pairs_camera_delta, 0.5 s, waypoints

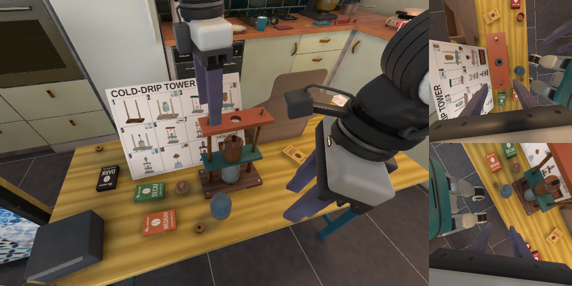R 147 106 321, -11 66 74, 36 -67 65, 50. L -11 -75 375, 4 68 73, 31 69 -66, 71. Base. Head 8 46. Camera 522, 0 -69 -72

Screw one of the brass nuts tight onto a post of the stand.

R: position x=-167 y=+54 z=+71 rotation rx=-0.8 ry=-10.7 rz=-17.5 | L: position x=-184 y=+41 z=-32 rotation rx=+1.5 ry=+0.3 rz=-7.9 | base forward=+0 left=+0 turn_left=+0.0 | head pan=-0.1 tilt=+0.0
